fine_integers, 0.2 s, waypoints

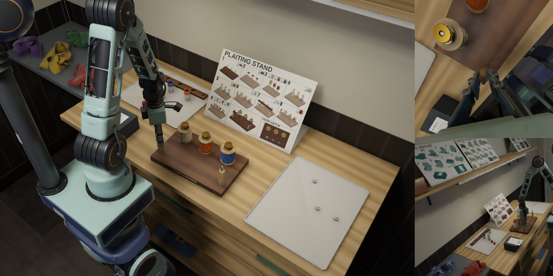R 335 96 96, 0 1 -100, -64 -77 -1, 21. Base. Camera -352 -660 1103, 56 43 -71, 60 -80 -1
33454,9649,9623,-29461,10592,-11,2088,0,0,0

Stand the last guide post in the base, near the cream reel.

33461,9653,9643,-29462,10591,-10,3169,2,-4,0
